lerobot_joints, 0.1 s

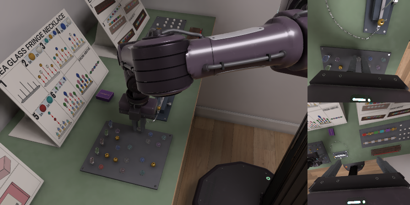R joints 135 22 -129 85 -76 43 144, 539 -164 361, 0 0 -100, 0 -100 0, 110. L joints 89 38 -119 95 -60 -4 62, 464 189 28, 0 -1 -100, -100 -10 0, 13. Torso joints 776. Camera 206 757 724, 25 -68 -68, -94 -35 1
{"right_j1.pos": 135.5, "right_j2.pos": 21.7, "right_j3.pos": -129.3, "right_j4.pos": 84.9, "right_j5.pos": -75.5, "right_j6.pos": 42.8, "right_j7.pos": 144.0, "right_grip.pos": 100, "left_j1.pos": 88.5, "left_j2.pos": 37.8, "left_j3.pos": -118.6, "left_j4.pos": 95.3, "left_j5.pos": -60.2, "left_j6.pos": -3.9, "left_j7.pos": 62.3, "left_grip.pos": 12, "t1.pos": 776.3}

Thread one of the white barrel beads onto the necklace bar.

{"right_j1.pos": 135.3, "right_j2.pos": 21.8, "right_j3.pos": -129.3, "right_j4.pos": 85.1, "right_j5.pos": -75.3, "right_j6.pos": 42.5, "right_j7.pos": 144.2, "right_grip.pos": 100, "left_j1.pos": 89.8, "left_j2.pos": 33.8, "left_j3.pos": -116.0, "left_j4.pos": 98.0, "left_j5.pos": -63.8, "left_j6.pos": -3.8, "left_j7.pos": 68.8, "left_grip.pos": 0, "t1.pos": 778.4}
